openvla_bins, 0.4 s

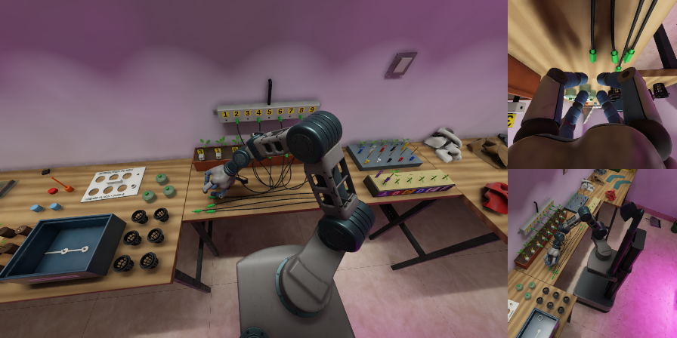R -197 89 765, -63 52 58, -52 27 -81, 29, tips 0 -24 158, 24 0 157, 0 24 157, -24 0 158. Base. Head -8 50. Camera 724, 0 -64 -77

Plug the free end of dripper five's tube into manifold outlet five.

129 144 143 128 129 129 46 128 128 128 128 128 128 128 128 128 128 128 128 128 128 128 128 128
